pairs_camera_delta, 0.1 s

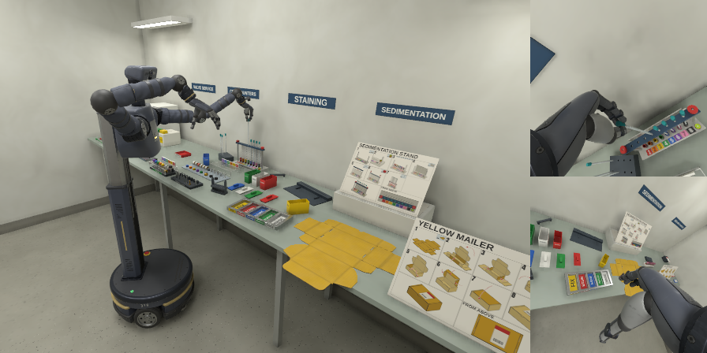R -283 -235 1381, -2 93 36, 99 -3 14, 96, tips 15 -12 123, 21 106 124, 4 106 125, -13 107 122, -28 104 102. L -126 -431 2213, -5 93 37, -69 24 -68, 5, tips 13 -36 125, 23 -55 125, 5 -57 126, -10 -41 61, -22 -40 55. Base. Camera 777, 2 -93 -36

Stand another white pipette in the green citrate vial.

R: position x=+0 y=+0 z=+1 thumb thumb_x=+0 thumb_y=+0 thumb_z=+0 | L: position x=-1 y=+33 z=+13 rotation rx=-0.1 ry=+0.0 rz=+0.0 grip=-5 thumb thumb_x=+1 thumb_y=-5 thumb_z=-1 index index_x=+0 index_y=+3 index_z=-1 middle middle_x=+0 middle_y=+1 middle_z=+0 ring ring_x=+0 ring_y=+0 ring_z=+1 little little_x=+0 little_y=+1 little_z=+0 | base forward=+0 left=+0 turn_left=+0.0
